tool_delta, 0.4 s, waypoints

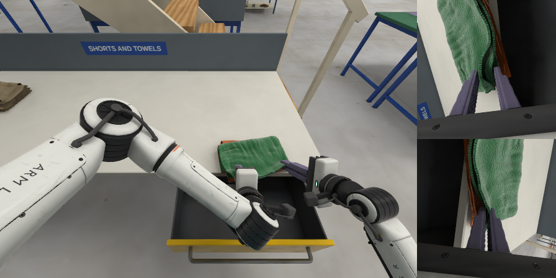R 269 507 318, -24 61 75, 0 -78 63, 5. L 99 499 280, 5 64 77, 0 77 -64, 30. Base. Head 0 49. Camera 1355, 0 76 65, 100 0 0

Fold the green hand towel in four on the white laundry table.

R500500500500500500495 L500507499500500500472 B500500500
